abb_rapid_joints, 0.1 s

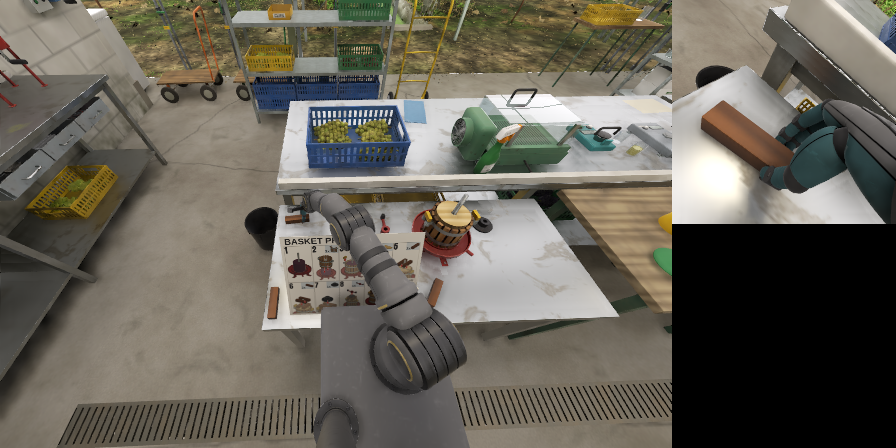R joints -24 79 -1 51 5 19 19, 613 277 22, -16 21 -97, 98 11 -14, 23, tips 12 20 104, 18 55 106, 4 56 105. Torso joints 585. Base. Camera 13 157 807, 58 -2 -82, -4 -100 0
MoveAbsJ [-24.2,78.6,-0.5,50.8,5.0,19.2,18.5], vmax, fine, tool0;
g_MoveTo 23.1;
Set_thumb [12.4,19.7,104.3];
Set_index [17.5,55.0,105.6];
Set_middle [3.6,55.9,105.2];
Set_torso [585.3];
Set_base [0.0,0.0,0.0];

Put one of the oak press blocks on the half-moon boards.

MoveAbsJ [-24.0,72.4,-0.4,56.4,5.0,19.7,18.3], vmax, fine, tool0;
g_MoveTo 7.9;
Set_thumb [14.6,42.1,97.6];
Set_index [16.9,38.9,100.5];
Set_middle [3.7,48.9,102.4];
Set_base [0.0,-0.1,0.0];
